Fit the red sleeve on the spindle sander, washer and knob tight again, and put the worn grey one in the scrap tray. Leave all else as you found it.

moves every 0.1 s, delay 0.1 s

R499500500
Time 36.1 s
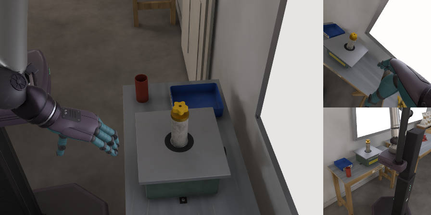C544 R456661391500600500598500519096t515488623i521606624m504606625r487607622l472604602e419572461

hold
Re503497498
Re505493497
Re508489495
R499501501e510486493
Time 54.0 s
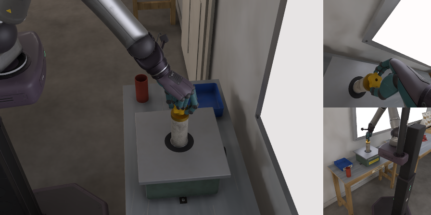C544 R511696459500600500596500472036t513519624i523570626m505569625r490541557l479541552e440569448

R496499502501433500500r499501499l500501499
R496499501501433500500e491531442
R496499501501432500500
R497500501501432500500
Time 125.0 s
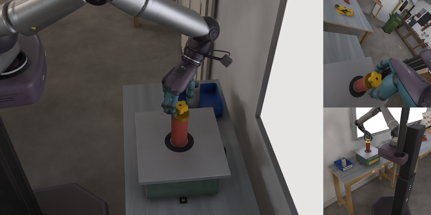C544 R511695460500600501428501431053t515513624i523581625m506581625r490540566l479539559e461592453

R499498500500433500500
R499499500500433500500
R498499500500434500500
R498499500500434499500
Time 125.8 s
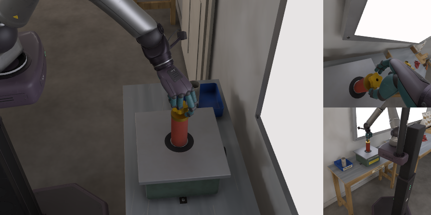C544 R511695460500600500574500433053t515513624i523581625m506581625r490540566l479539559e444573447

R497500500501434500500
R497499499501434500500
R498499499501433500500
R498499498501433500500
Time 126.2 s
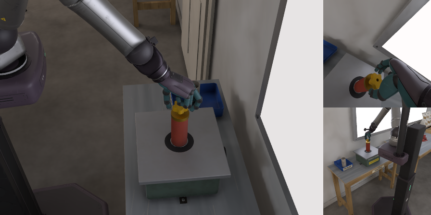C544 R511695460500600499600500494053t515513624i523581625m506581625r490540566l479539559e437572436

R498500497501434500500e504521472
R499500496501434500500
R499499497501434500500
R499499497501434500500
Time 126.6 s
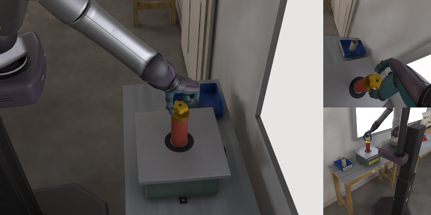C544 R511695460500600499575501566053t515513624i523581625m506581625r490540566l479539559e437577427

R499499497500434501500
R499499497500434501500
R500500498500434501500
R500500499500434501500
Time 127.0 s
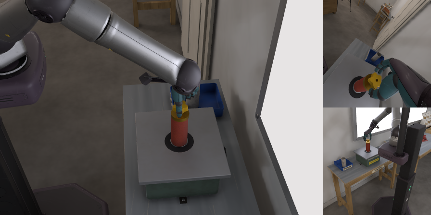C544 R511695460501600500498501600053t515513624i523581625m506581625r490540566l479539559e446588425

R500499500500435501500
R500499500500437501500t500505500i500495500m500495500
R500499500499447501500
R500499500499461501500t500505500i500495500m500495500
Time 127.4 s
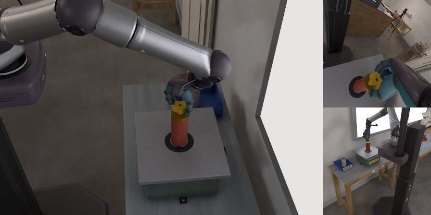C544 R511695460501600500430500571051t515514624i523579625m506580625r490540566l479539559e457599431

Rt500504500i500495500m500495500
R500499500500493500500t500504500i500495500m500495500
R500499500500509500500t500499500i500495500m500495500
R500500501500524500500t500503500i500498500m500499500
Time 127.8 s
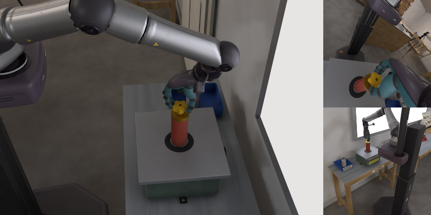C544 R511695459500600500410500544040t516518625i524573626m506573625r490540566l479539559e461602437

R500500500500542500500t500511498i499495499m500496498r500500498l500500499
R500500500500555499500t501520496i499492498m500492497r500500497l500500497e477480476
R499499500500564499500t501520496i499490498m499491497r500500497l501500497
R499499501501567499500t501520495i499489497m499489497r500500497
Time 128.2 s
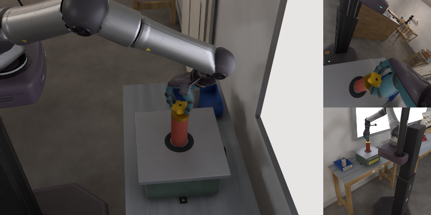C544 R511695460500600499434500575037t515520624i524572626m507572625r490540564l478540558e457599431

R499499500501569500500r500500497l501501498
R499499500501569500500r500500497l500500498
R499498500501569500500t502521495i498491498r500500497l500500498
R499498500500568499500r500500497l500500498
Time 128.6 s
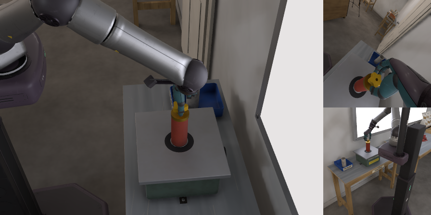C544 R511695460500600500506500600037t515519624i524571625m506571625r490540561l479540555e445588425

R499498500500568499500
R499498500500568499500m500491497r500501498l500501498
R499498500500568499500
R499498500499568499500
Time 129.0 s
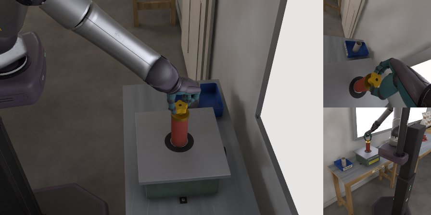C544 R511695460500600500575500566037t515519624i523571625m506571625r490540558l479540552e436577426

R499498500499568500500r499501499l500501499e508483540
R499498500499568500500
R499498500499569500500
R499498500499568500500i499490498r500502499e524502541
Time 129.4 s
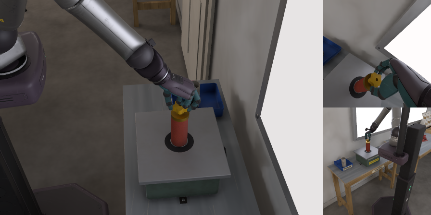C544 R511695460500600501600500492037t515519624i523571625m506571625r490541556l478542551e437571437

R498498501499568500500
R498498501499568500500
R499498501499568501500
R499498502499568501500
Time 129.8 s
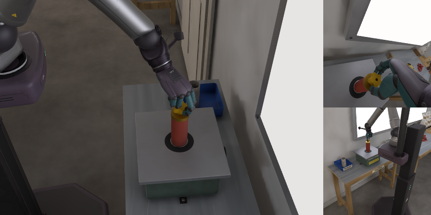C544 R511695459501600501564500423037t515519624i524571625m506571625r490543556l478542551e445573449

R499498502500568501500
R499498502500568500500
R499498502500568500500
R499498502500568501500
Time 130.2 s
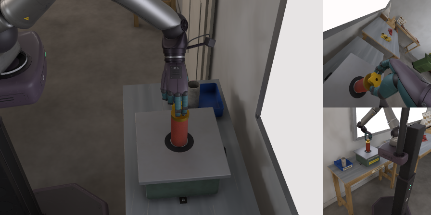C544 R511695459501600500490500400037t515520624i524571625m506571625r490543556l478542551e455582455

R499498501500568501500
R499498501501566500500
R499498501501557500500
R499498501501545500500t502516497i499492498m500492498
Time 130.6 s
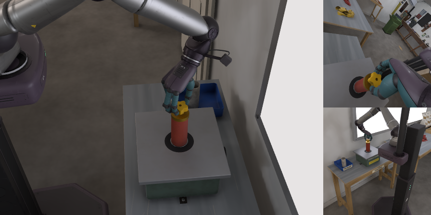C544 R511695459500600499429500430037t515520624i524571625m506572625r490543556l478542551e462593455

R500498501500529500500t500505499i500497499m500497499
R499498501500516500500t500499500i500501500m500501500
R499498501500507500500t500497500i500503500m500503500
Rt500495500i499504500m500504500
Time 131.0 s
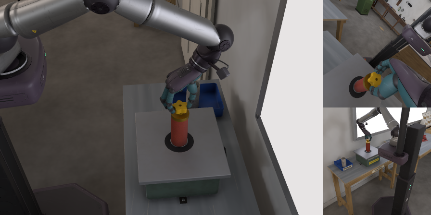C544 R511695459500600499404500474039t516519624i524573625m506573625r490543556l478542551e464598451

Rt500493500i499508500m500508500r500498504l500498504
Rt499496500m500506500l500499503
R499500499i500504500m500503500r500498506l501498505
Rr500500504l500500503
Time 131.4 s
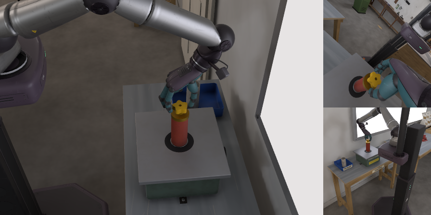C544 R511695460500600500403500476053t515513624i523581626m506581626r490541559l478540554e464598451

Ri500499500r500500504l500500503
R499500500500499500500l500500502
R499500500500494500500r500500502
R499499500500485500500r500500502l501500501
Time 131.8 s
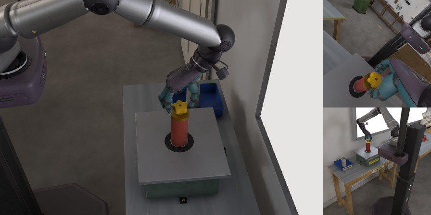C544 R511695460500600500403500476054t515513624i523581625m506581626r490541564l478540557e464598451

R499499500500466500500l501500501
R499499500500448499500r500499501
R499499500500436500500l500499501
R499499500500431500500
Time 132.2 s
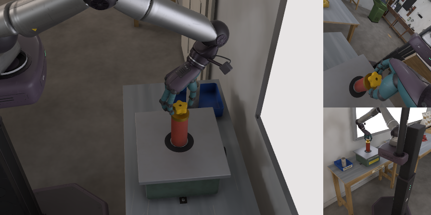C544 R511695460500600500416500446053t515513624i523581626m506581626r490541566l479540559e463595453

R499499500500430500500
R499499500500429500500
R498499500499429500500
R498499500499429500500
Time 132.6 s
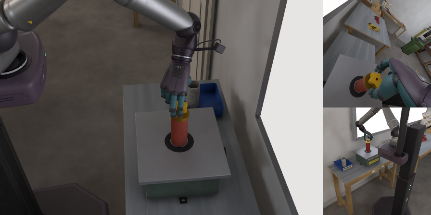C544 R511695460500600501480501402053t515513624i523581626m506581626r490540566l479539559e457584454

R498499500500429499500
R499499500500430499500
R498499500500430500500
R497500500500429500500
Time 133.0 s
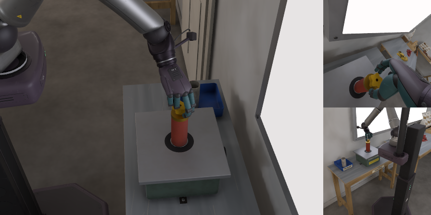C544 R512695459500600500558500418053t515513624i523581626m506581626r490540566l479539560e447574450

R497500500500429500500e473493463
R496500500501429500500
R496500499501430500500
R496500498501430500500
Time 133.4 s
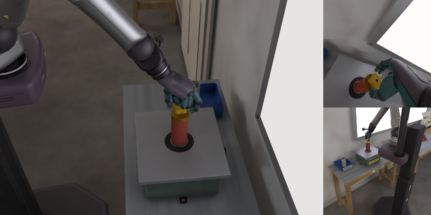C544 R512695460500600500599500486053t515513624i523581626m506581626r490540566l479539560e438571440

R497500497500430500500e496522458
R498499497500429500500
R498499497501429500500
R498500497501429500500e523535485
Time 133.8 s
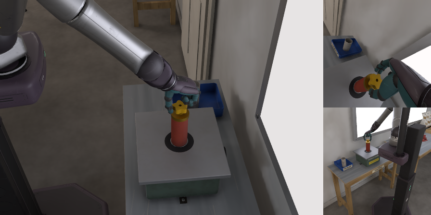C544 R511695460500600499578501563053t515513624i523581626m506581626r490540566l479539560e436577427

R498500497501430500500
R499500497500430500500
R499500498500430501500
R499500498500430501500
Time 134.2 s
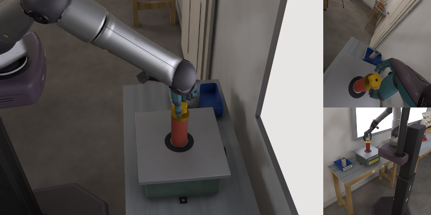C544 R511695460501600500507500600053t515513624i523581626m506581626r490540566l479539560e444588423

R499500499500430501500
R500499499500432501500t500505500i500495500m500495500
R500499500499444501500
R500499500499459501500t500505500i500495500m500495500
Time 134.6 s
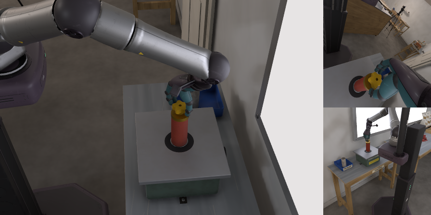C544 R511695459501600501433500574051t515514624i523579626m506580626r490540566l479539560e456600430

Rt500504500i500495500m500495500
R499500500499493501500t500504500i500495500m500495500
R499499500500509500500t500504500i500499500m500498500
R499500499500524500500i500497499m500498499
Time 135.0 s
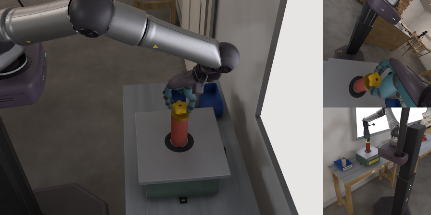C544 R511695459500600500411500546040t515519624i524574626m506574626r490540566l479539560e461603435

R499500499500541500500t501511498i499494499m500494498r500501498l500501498
R499499500500555500500t503518496i499490498m500490497r500500497l501500497
R499499500500564500500t503519496i499490498r500500497l501501497
R499499500501567500500t503520496i499488498m499489497r500500497l501501497
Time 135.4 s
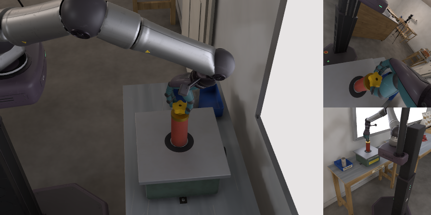C544 R511695459500600500435500576037t514520624i524573625m507573625r490540564l479539558e456600430

R499499500501569500500r500500497
R499499500501569500500t504520495r500500497l500500498
R499499499500569500500t504521495m500491497r500500497l500500498
R499499499500569499500e469463504
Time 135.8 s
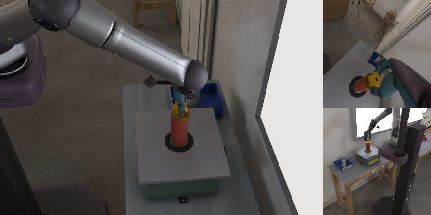C544 R511695460500600500507500600036t514520624i524572626m506571625r490540561l479540554e445589423

R498499500500569499500r500501497l500501498
R498499500500569499500
R498499500500569500500
R498499500500569500500r499501499l500501499
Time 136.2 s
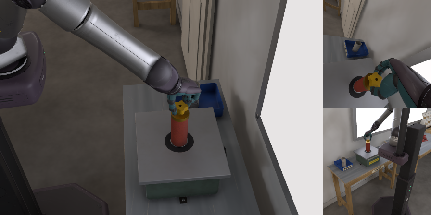C544 R511695459500600500575500566036t514520624i524571626m506571625r490541557l479541552e436578425

R498499500500569500500e509480545
R498498500499568499500
R499498500499568499500r500502499e520493549
R499498500499568500500
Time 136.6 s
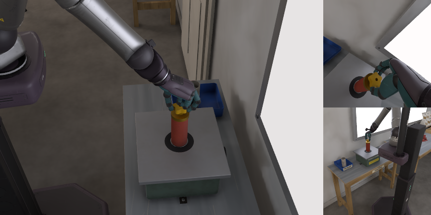C544 R511696459500600501600500493036t514520624i524571626m506571625r490542556l478542551e438571438

R499498500499569500500
R498498501499569501500
R498498501499569501500
R499498501500568501500t506522495i498491498m500493498
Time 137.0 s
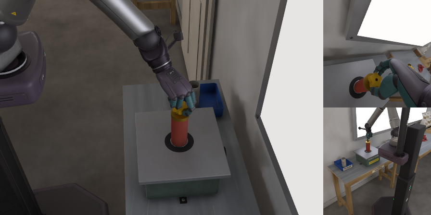C544 R511695459501600501565500424036t513519624i524571626m506571625r490543556l478542551e445573451

R499498501500568501500
R499498501500568501500
R499499501500569501500
R500499501500569500500
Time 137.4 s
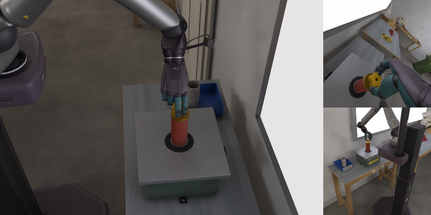C544 R511696459501600500502500400037t514519624i523571626m506571625r490543556l478542551e455581457

R500498501500569500500
R500498500500566500500
R500498500501557500500
R500498499501546500500t503516497i499492498m500494498e508523482
